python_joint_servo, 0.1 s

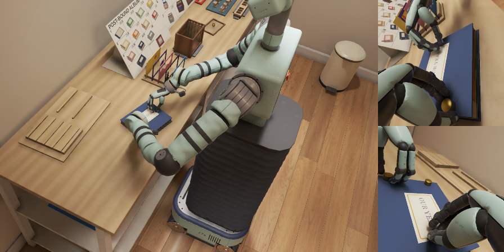R joints 25 17 -52 92 34 -49 51, 402 60 38, -5 40 -91, 88 45 15, 2, tips 13 32 105, 20 46 106, 5 47 105. L joints 29 57 -55 99 -113 46 133, 394 204 39, 0 0 -100, -39 92 0, 23, tips 13 -21 104, 20 -57 105, 6 -57 105. Torso joints 343. Base. Camera -69 1115 1322, 17 -62 -76, -91 -40 11
right.servo_j([0.436, 0.298, -0.901, 1.600, 0.591, -0.847, 0.896])
right.gripper.move(0.002)
right.move_thumb(0.013, 0.032, 0.105)
right.move_index(0.020, 0.046, 0.106)
right.move_middle(0.005, 0.047, 0.105)
left.servo_j([0.513, 1.001, -0.953, 1.734, -1.977, 0.808, 2.318])
left.gripper.move(0.023)
left.move_thumb(0.013, -0.021, 0.104)
left.move_index(0.020, -0.057, 0.105)
left.move_middle(0.006, -0.057, 0.105)
torso.move(0.343)
base.move(0.000, 0.000, 0.000)

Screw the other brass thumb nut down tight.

right.servo_j([0.438, 0.292, -0.909, 1.568, 0.594, -0.830, 0.886])
right.gripper.move(0.007)
right.move_index(0.020, 0.047, 0.106)
right.move_middle(0.005, 0.056, 0.110)
left.servo_j([0.518, 1.001, -0.955, 1.732, -1.983, 0.810, 2.321])
left.gripper.move(0.015)
left.move_thumb(0.013, -0.026, 0.104)
left.move_index(0.020, -0.054, 0.105)
left.move_middle(0.006, -0.053, 0.105)
